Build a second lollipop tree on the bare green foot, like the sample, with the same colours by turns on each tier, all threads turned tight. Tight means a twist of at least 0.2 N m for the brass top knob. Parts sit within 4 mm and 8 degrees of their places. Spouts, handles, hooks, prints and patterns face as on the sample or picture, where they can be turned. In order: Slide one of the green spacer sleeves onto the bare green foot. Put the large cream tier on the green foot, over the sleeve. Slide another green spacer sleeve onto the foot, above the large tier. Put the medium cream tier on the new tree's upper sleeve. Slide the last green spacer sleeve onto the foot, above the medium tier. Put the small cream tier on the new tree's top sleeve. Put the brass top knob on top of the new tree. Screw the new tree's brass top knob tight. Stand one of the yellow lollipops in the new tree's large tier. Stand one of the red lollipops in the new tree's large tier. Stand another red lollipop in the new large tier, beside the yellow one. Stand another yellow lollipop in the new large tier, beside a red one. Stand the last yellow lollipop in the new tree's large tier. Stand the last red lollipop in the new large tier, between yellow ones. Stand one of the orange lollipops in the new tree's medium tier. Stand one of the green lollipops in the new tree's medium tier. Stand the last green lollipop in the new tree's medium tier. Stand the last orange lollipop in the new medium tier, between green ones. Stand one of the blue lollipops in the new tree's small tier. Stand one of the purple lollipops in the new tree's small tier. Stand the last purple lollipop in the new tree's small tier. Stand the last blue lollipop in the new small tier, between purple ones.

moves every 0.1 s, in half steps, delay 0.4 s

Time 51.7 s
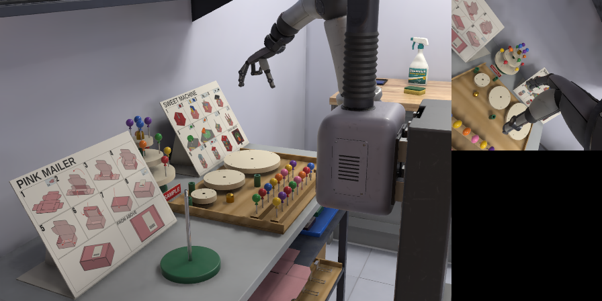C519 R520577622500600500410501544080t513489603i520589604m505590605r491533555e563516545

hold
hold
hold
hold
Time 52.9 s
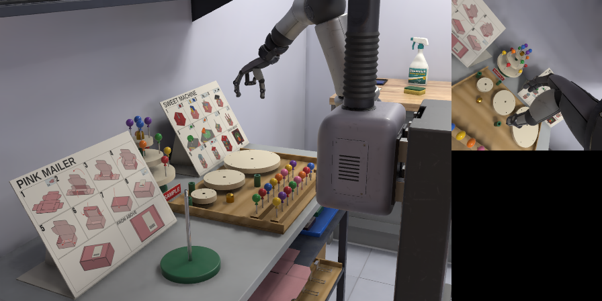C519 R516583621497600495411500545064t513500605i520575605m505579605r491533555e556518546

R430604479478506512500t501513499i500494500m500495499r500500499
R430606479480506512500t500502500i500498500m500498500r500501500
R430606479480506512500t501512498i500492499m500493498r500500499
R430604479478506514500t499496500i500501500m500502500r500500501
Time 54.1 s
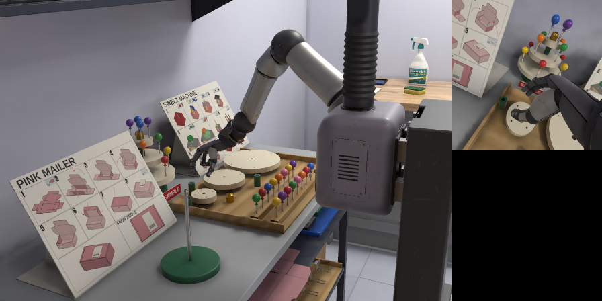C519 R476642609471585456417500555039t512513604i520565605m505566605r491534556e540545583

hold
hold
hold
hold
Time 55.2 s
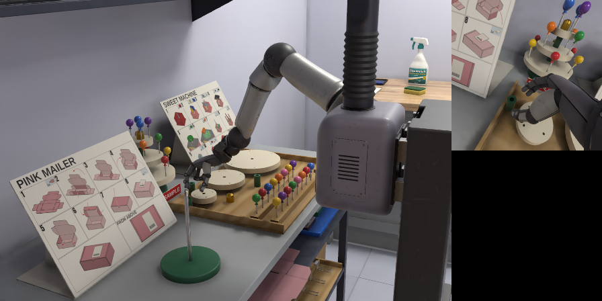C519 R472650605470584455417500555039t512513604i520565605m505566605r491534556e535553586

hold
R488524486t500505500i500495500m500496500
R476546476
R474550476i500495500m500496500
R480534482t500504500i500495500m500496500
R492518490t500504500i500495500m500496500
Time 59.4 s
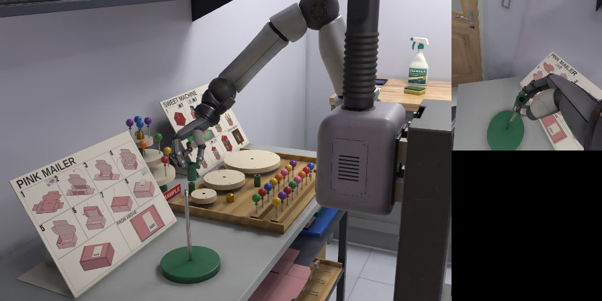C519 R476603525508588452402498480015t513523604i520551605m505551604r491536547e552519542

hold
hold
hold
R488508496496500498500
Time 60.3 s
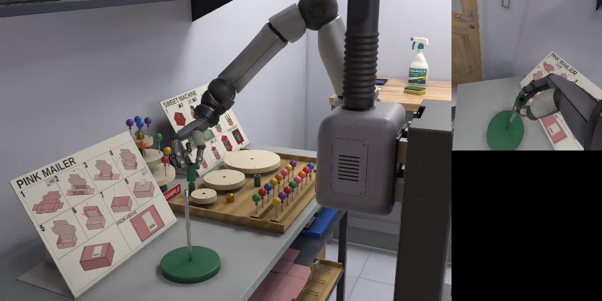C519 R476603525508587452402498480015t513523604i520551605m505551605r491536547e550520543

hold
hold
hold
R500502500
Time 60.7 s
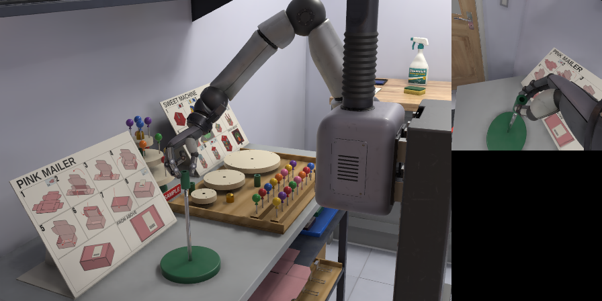C519 R472607525511585449402500480015t512523604i520551605m505551605r491536547e545523546

R498506500
R498510500
R500514498
R500510498
hold
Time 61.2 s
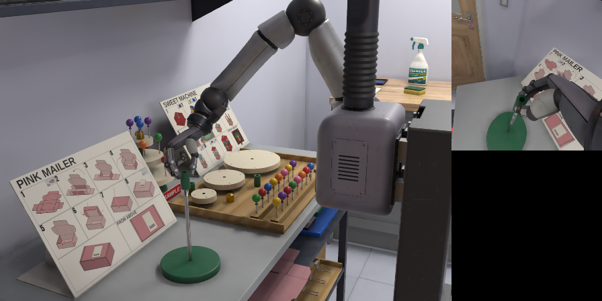C519 R472608525510585449402500480015t512523604i520551605m505551605r491536547e545523546

hold
hold
hold
R502522498e488508506
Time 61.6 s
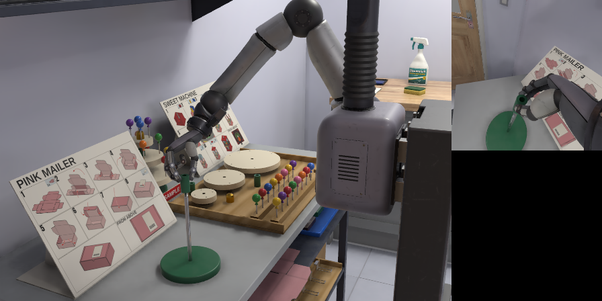C519 R472610525510585449402500480015t512523604i520551605m505551605r491536547e544524547

R502546498e474518518
R500566498e465528529
R498570500e461534535
R500574500e459538535
R500574500e459542533
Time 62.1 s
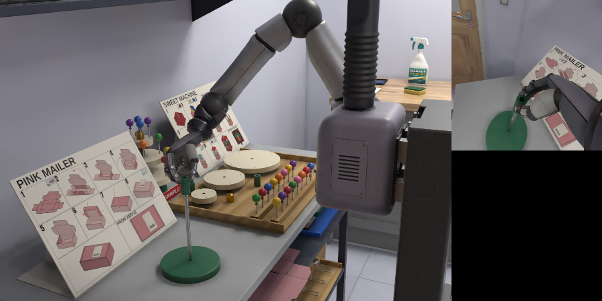C519 R472612524510585449402500480015t512523604i520551605m505551605r491536547e543524547

R500574500e459546531
R500574500e460548525
R500574500e460550521
R500574498e460552517
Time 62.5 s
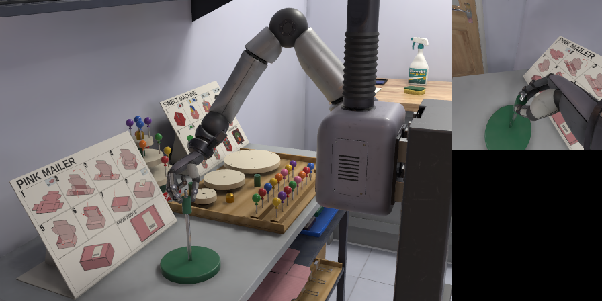C519 R472625525510585449402500480015t512523604i520551605m505551605r491536547e536530553

R500574498e460554513
R500574500e464554511
R500566500e468550505
R500554500
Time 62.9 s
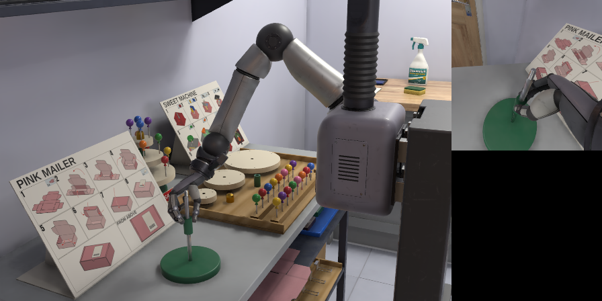C519 R472639525510585449402500480015t512523604i520551605m505551605r491536547e529538558

R500540498
R500528498
R500514500
R500506500
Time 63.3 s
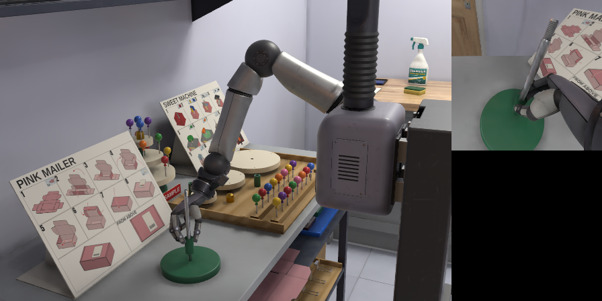C519 R472650525510585449402500480015t512523604i520551605m505551605r491536547e522548560

hold
Rt500512497i499493498m501496499
Rt500514497
Rt500511497i499494498m500497499
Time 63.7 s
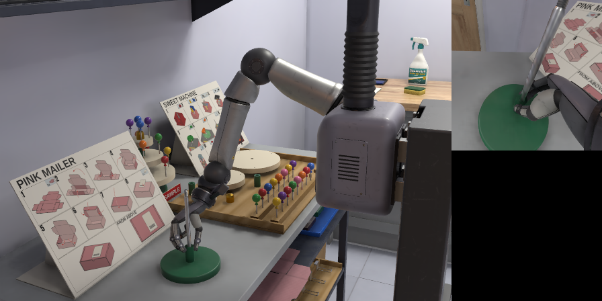C519 R472656525510585449402500480015t513523604i520550605m505551604r491536547e519553560

R500500500t500504499i499498499m499499499
Rt500499500i500501500m499501500
R500498502t500498500i500502500m500502500
R500494504t500497500i500503500m500504500
R496482516t500496500i500504500m500505500
R495468528t500488500i499515500m500513501r500499504
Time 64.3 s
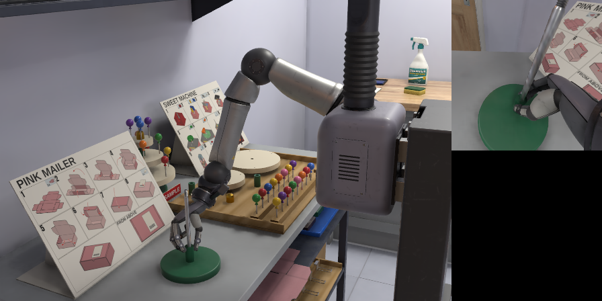C519 R472656525510585449402500480016t513522604i520551605m505551604r491536547e519553560

R493452538t500485500i500519500m500517501r500497505
R495438538t500489500r500498506
R497424528t500495500m500508500r500499504
R498414516i500502500r500500503e540440481
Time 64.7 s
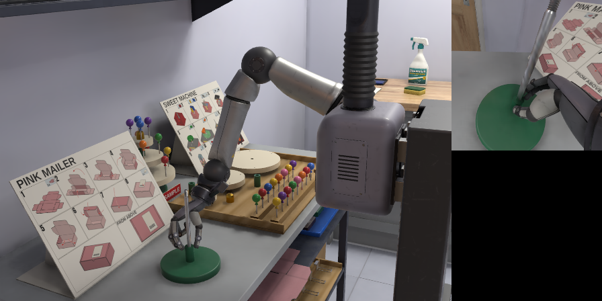C519 R471655527510585449402500480025t513519604i520555606m505556605r491536547e520552561

R498420504r500500502e536446475
R500438498e528458477
R500464498r500500501e516476488
R500484500e506490494
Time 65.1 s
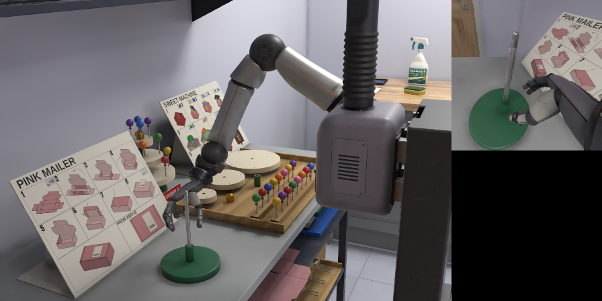C519 R470643533510585449402500480053t513506605i520573606m505572605r491534553e525545562

Re502498498
hold
hold
hold
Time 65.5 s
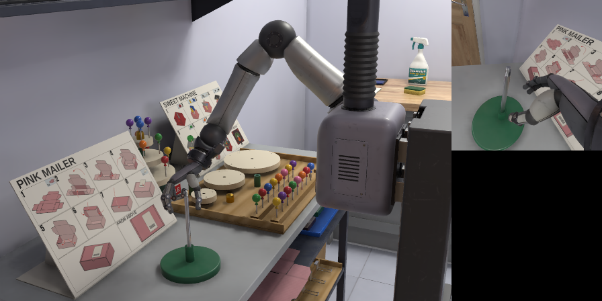C519 R470633533510585449402500480054t513506605i520573606m505572605r491534555e530537559

hold
hold
R502498498
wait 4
R498498498500502500500
R494496500498506500500
R486492504494514498500e504504522
R478488510490522496500e511506540
R468482517486532496500e517508554
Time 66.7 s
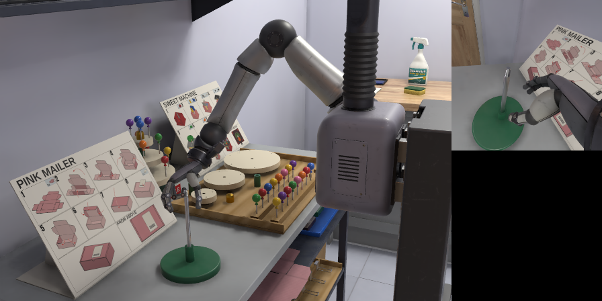C519 R470633533510585449402500480054t513506605i520573606m505572605r491534555e531536558

R460476525482540494500e521512562
R455468535478548492500e527516572
R451462549474556490500e535520579
R449454567470566491500e546528587
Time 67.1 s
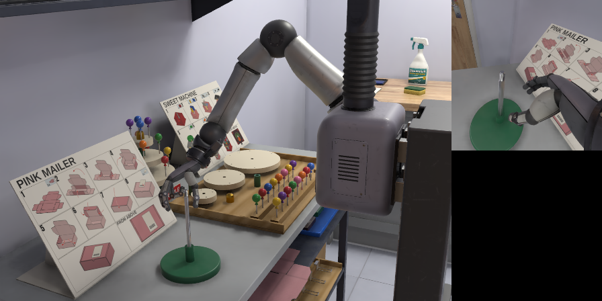C519 R468632534507583445401501488054t513506605i520573606m505572605r491534555e531537562

R452450587464574489500e554536591
R458446609460580487500e564542595
R468444633456586485500e572550593
R483446656452590485500e582556589
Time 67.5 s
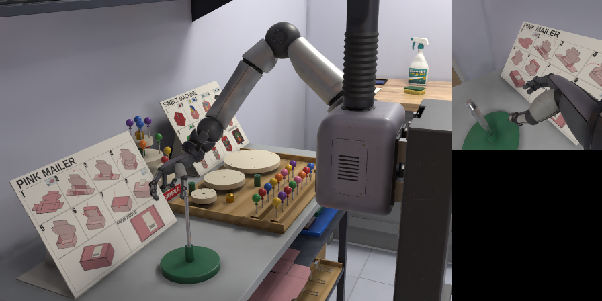C519 R460626540494576435401505516054t513506605i520573606m505573605r491534555e536540574

R503450680448596485500e590562582
R528460696444600483500e597566572
R556470707442602483500e603572562
R586482708440604483500e607574550
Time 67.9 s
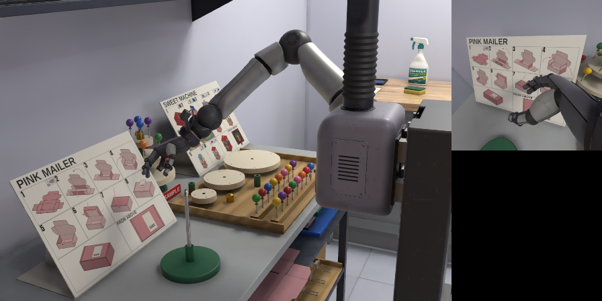C519 R451617558465560428421522557054t513506605i520573606m505573605r491534555e547547590

R614494708440604483500e611570536
R644504703440606483500e610572524
R672512697440610481500e606568512
R693516685442614481500e598560502
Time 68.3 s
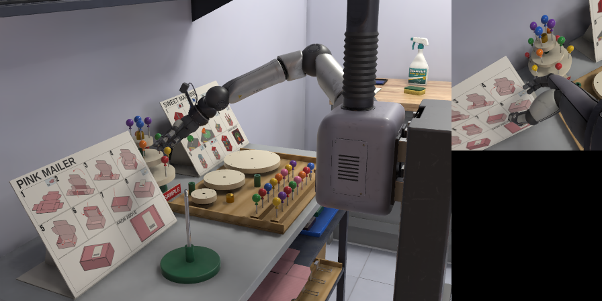C519 R453609594429543443469553579054t513506605i520573606m505573605r491534555e564559604

R705520658446612481500e592550492
R706520626452606481500e578542489
R696520594456596483500
R679518567460584485500
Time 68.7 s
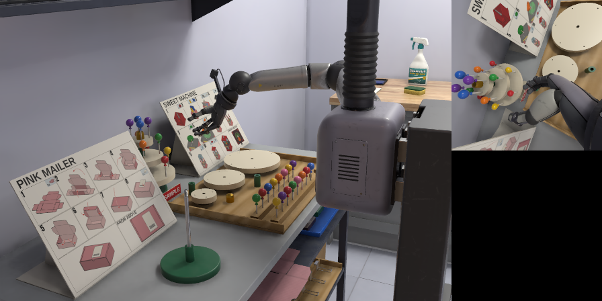C519 R476609633408537484523581554054t513506605i520573606m505573605r491534555e584572609

R657514545466572487500
R629512528474558488500
R596508514482544490500
R560504507488528492500
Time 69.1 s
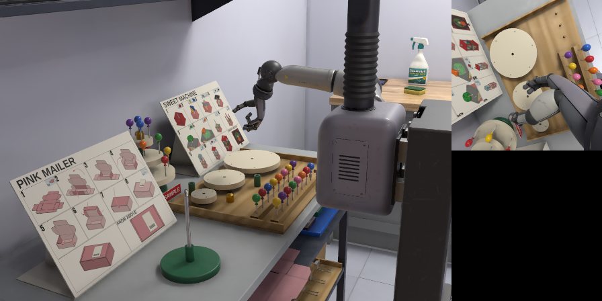C519 R514613660419549530552586499054t513506605i520573606m505573605r491534555e600580608

R530500501494514496500
R508500500
hold
hold
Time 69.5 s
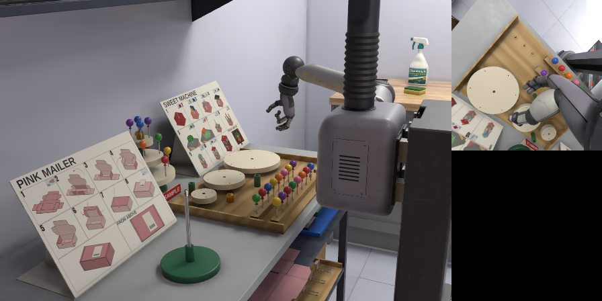C519 R540616667438562549549579463054t513506605i520573606m505573605r491534555e607585605

hold
hold
hold
hold
R498498498
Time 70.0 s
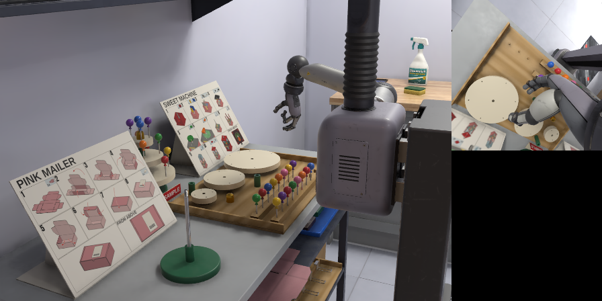C519 R544616668442564551548577458054t513506605i520573606m505573605r491534555e608586604

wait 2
R498520496
R498544496
R500574498
R500592498
R500606498
R498608498
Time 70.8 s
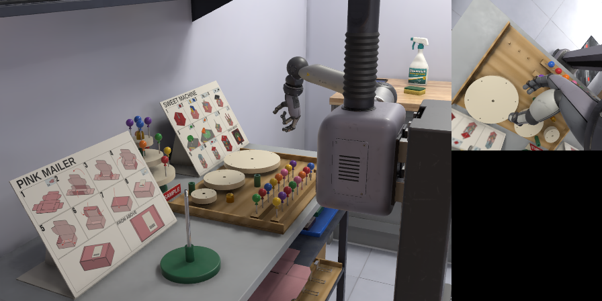C519 R544619668442564550548577458054t513506605i520573606m505573605r491534555e608586604

R494598502
R488582506
R482562512
R478542516
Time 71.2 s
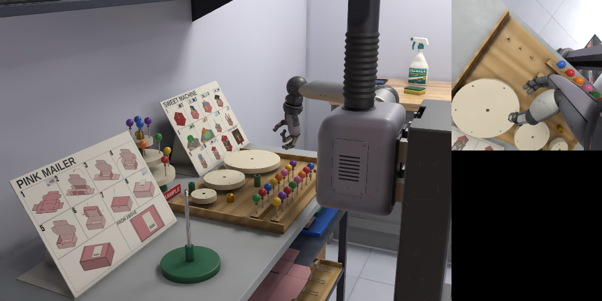C519 R544633668442564551548577458054t513506605i520573606m505573605r491534555e609588604

R484522512
hold
R498500500
hold
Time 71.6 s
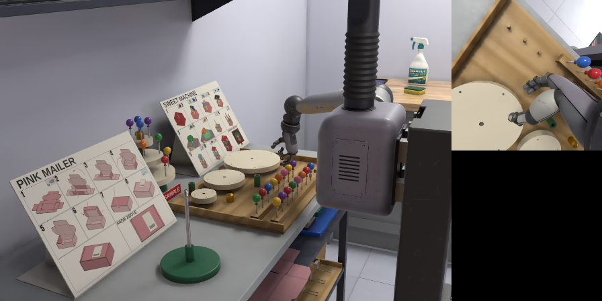C519 R541650670442564550548577458054t513506605i520573606m505573605r491534555e606587605

hold
R490514506
R482530514
R476536518
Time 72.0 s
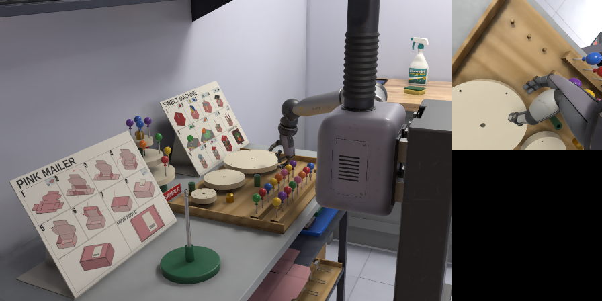C519 R540652671442564551548577458054t513506605i520573606m505573605r491534555e602585607

R476530520
R478518518
R480508516
R486502508
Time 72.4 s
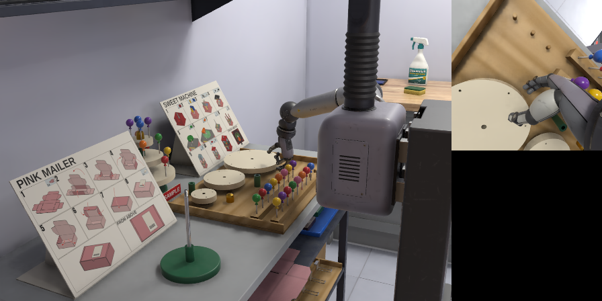C519 R538656673442564550548577458054t513506605i520573606m505573605r491534555e599584608

R492500504
Rm501502500
hold
hold
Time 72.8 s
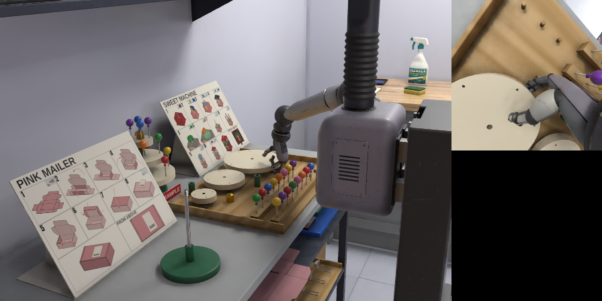C519 R534659676442564550548577458053t513506605i520573606m505571605r491534555e590583610

Rt500504500i500501500m500496500
Rt500505500m500495500
Rm500495500
Rt500504500m500501500
Rt500504500m500501500
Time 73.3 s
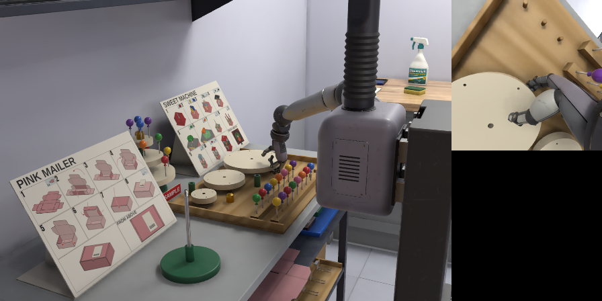C519 R534659677442564550548577457054t513506605i520573606m505572605r491534555e588583610

Rt500504500
Rt500504500
Rt500504500
Rt500504500
Rt500504500
Rt500504500
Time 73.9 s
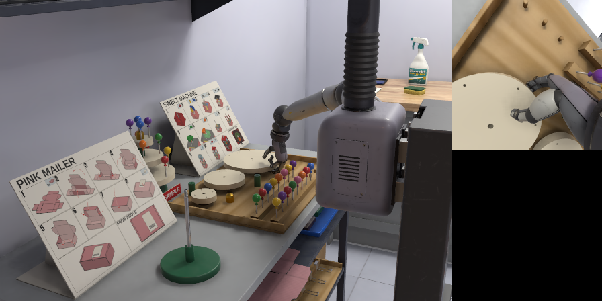C519 R534659677442564550548577458044t513514605i520572606m505570605r491534555e588583610

Rt499504500
Rt499504500
Rt500504500
Rt500504500
Rt500504500
hold
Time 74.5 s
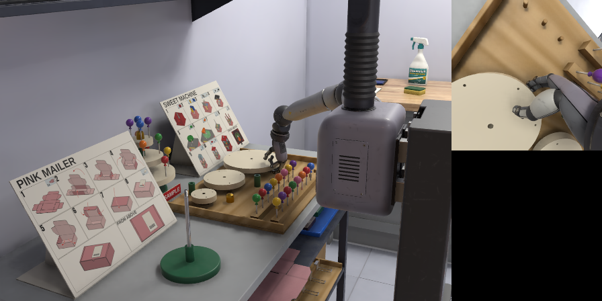C519 R534659677442564550548577458038t513521605i520572606m505570605r491534555e588583610

Rt500504500
Rt500504500
Rt500504500
Rt500504500
Rt500504500
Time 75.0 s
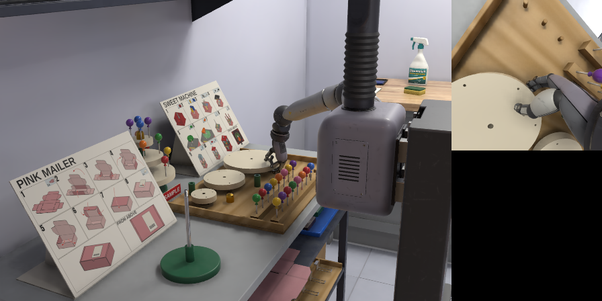C519 R534659677442564550548577458033t513526605i520572606m505570605r491534555e588583610

Rt500504500
Rt500504500
Rt500506498i500497500m500496500
Rt502517492i499490499m500490498r500500498
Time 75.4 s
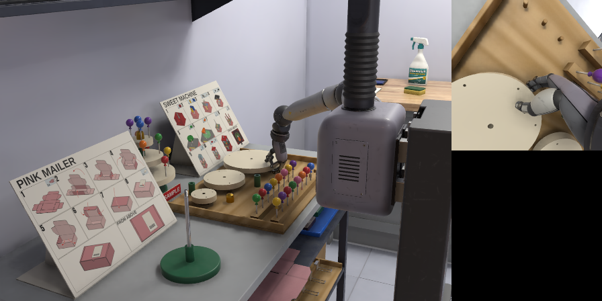C519 R534659677442564550548577458028t513530605i520572606m505570605r491534555e588583610

Rt504527485i499484498m499485496
Rt504528484i499484498m499485495r500500497
Ri499484498m499484495
R502498496504500504500t504527485r500500498
R502496496510500512500r500500498
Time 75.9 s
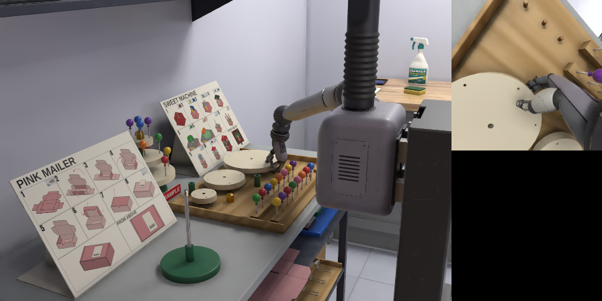C519 R534659677442564551548577458024t513533605i520572606m505568605r491534555e588583610

R504492494518500522500r500500498
R504488494525500528500
R506486492529500531500i499489499r500501498
R504482492531500533500
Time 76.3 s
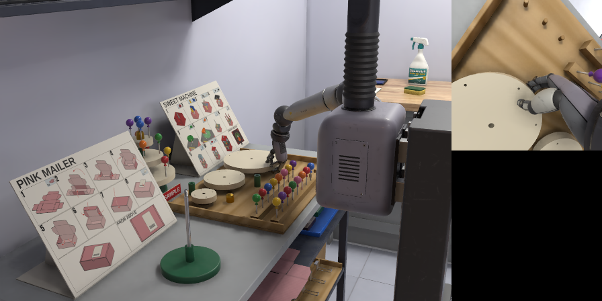C519 R534659677441563551547578459019t513535604i520568605m505566605r492534552e590583610

R504472492531500535500t503522487m500485495r500501498
R504458492531500535500t503522488i499487498m500483495r500501498
R504436492529500533500
R504414492527500530500
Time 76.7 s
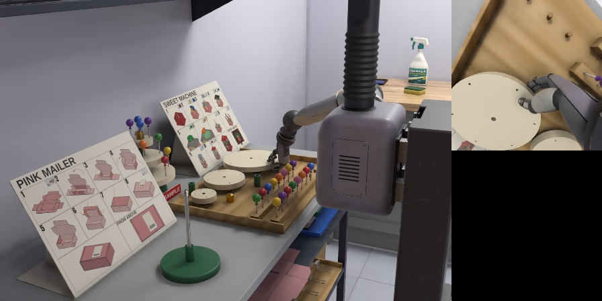C519 R535657677433545559534589470013t513539602i520565605m505565605r491534550e601586607

R502402492522498526500t502525486i499489498m500486496
R500406486516494522500
R491428462508480516500t502527484m500487497
R483452432502468510500
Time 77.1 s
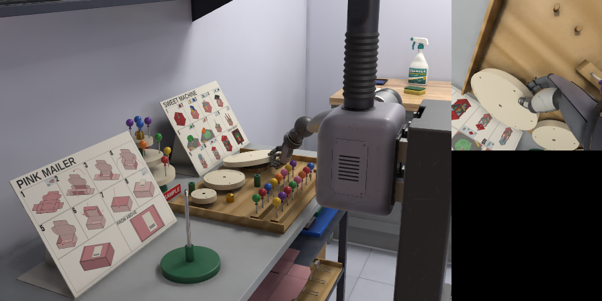C519 R535650676426518565514598488012t514539603i519564605m505563604r491536547e613590602

R476468410500458508500
R474472402500454508500e531514469
R472472398500452510500
R472472398498452510500
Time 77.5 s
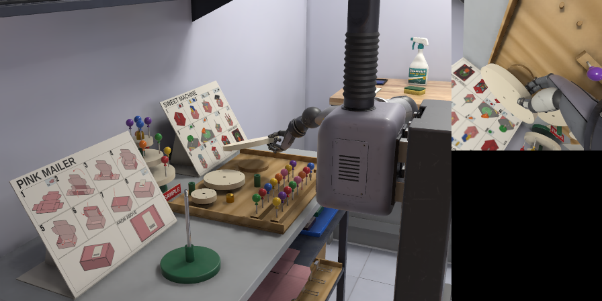C519 R535634673422502563501600498013t514538604i519564605m505563604r491536547e621594596

R470474399498454508500
R470474399498454508500
R470474399498452508500
R470474399498452508500
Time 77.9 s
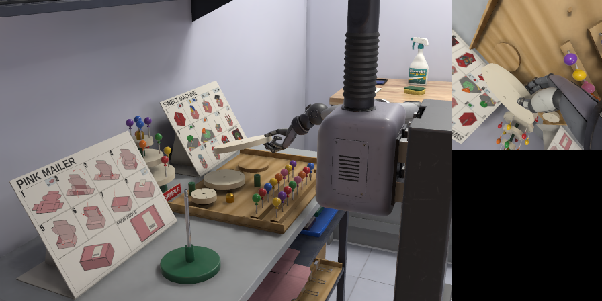C519 R531629658410499543498600497014t514538604i519564605m505563604r491536547e627597590

R470474399498452508500
R468474399498454510500t501526485
R468472401498454510500
R468472401496454508500
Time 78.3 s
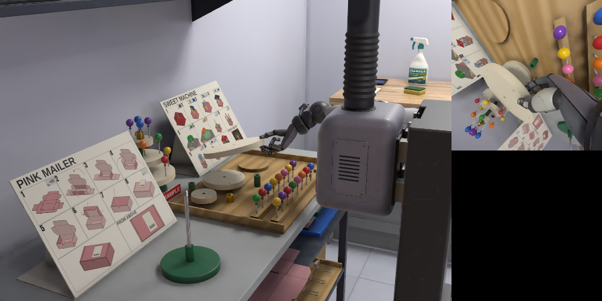C519 R525624637401495512494600494014t514538604i519565605m505563604r491536547e629601587

R468474401496454508500
R468474401496454508500e480492522
R468474405498454508500e475486528
R468476411498454508500
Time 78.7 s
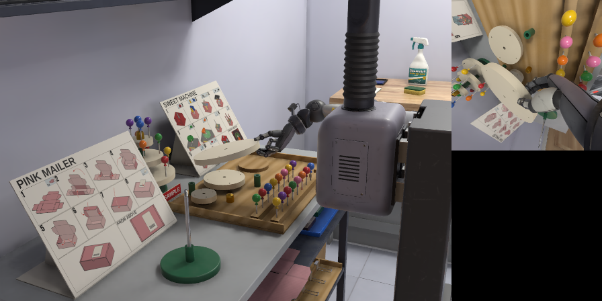C519 R520619618402490484492599491014t513538604i519564605m505563604r491536547e628603587

R467478421498454508500
R463478427496454508500
R453478423496454508500
R442474413496456508500
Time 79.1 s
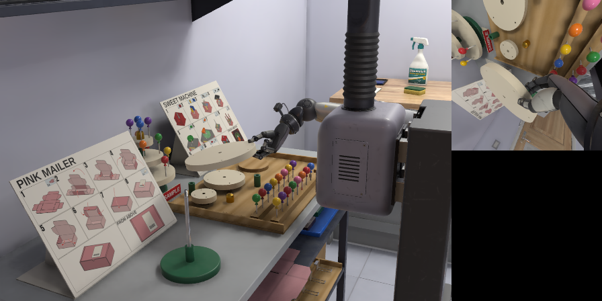C519 R515615600411486457492599486014t513538604i519564605m505563604r491536547e625602591

R430472407496456508500
R424472407496456508500
R423474419498458506500e363402535
R423478429498460506500e372454522
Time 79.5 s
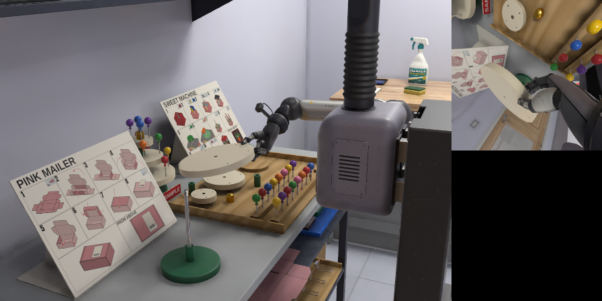C519 R508611585428482433492598482014t513538604i519564605m505563604r491536547e615596600

R423478431496460506500e368494512
R421476429494458508500e368520504
R421476429494458508500t500526485i500489498m500486496e366524492
R427478433494460508500e370520480
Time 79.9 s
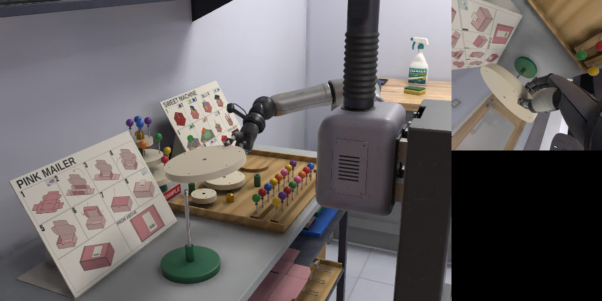C519 R496606569450479416494598479014t513538604i519564605m505563604r491536547e594577609

R443490449496468506500e398522478
R463506467496482504500e440530485
R484514482e470530493
R496512492
